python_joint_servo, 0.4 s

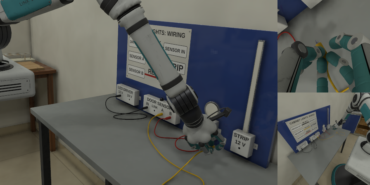R joints 48 57 87 79 30 60, 613 -439 881, 65 0 -76, -76 -4 -65, 6, tips 0 -10 144, 27 -9 147, 9 7 145, -9 7 145, -27 -9 147. Torso joints 752. Base. Camera -113 -912 1301, 62 73 -29, 77 -64 5
arm.servo_j([0.846, 0.996, 1.520, 1.376, 0.522, 1.046])
arm.gripper.move(0.006)
arm.move_thumb(0.000, -0.010, 0.144)
arm.move_index(0.027, -0.009, 0.147)
arm.move_middle(0.009, 0.007, 0.145)
arm.move_ring(-0.009, 0.007, 0.145)
arm.move_little(-0.027, -0.009, 0.147)
torso.move(0.752)
base.move(0.000, 0.000, 0.000)

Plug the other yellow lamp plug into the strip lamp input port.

arm.servo_j([0.808, 1.142, 1.300, 1.490, 0.479, 1.126])
arm.gripper.move(0.000)
arm.move_index(0.027, -0.009, 0.146)
arm.move_middle(0.004, 0.006, 0.143)
arm.move_ring(-0.004, 0.005, 0.142)
